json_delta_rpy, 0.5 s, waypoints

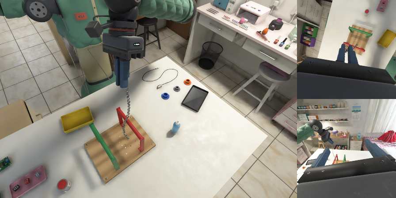R 595 -340 1371, 97 23 -7, 24 -95 21, 110. L 905 -103 1194, 38 -28 -88, -91 -26 -31, 10. Camera 1198 -200 1523, -50 32 -80, 50 86 3

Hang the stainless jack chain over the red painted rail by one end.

{"right": {"position": {"x": 0.0, "y": 0.2, "z": -0.4}, "rotation": {"roll": -0.1, "pitch": -0.1, "yaw": 0.0}}, "left": {"position": {"x": -3.9, "y": -113.7, "z": -27.0}, "rotation": {"roll": 8.8, "pitch": -5.9, "yaw": -2.7}, "grip": 0.00}}
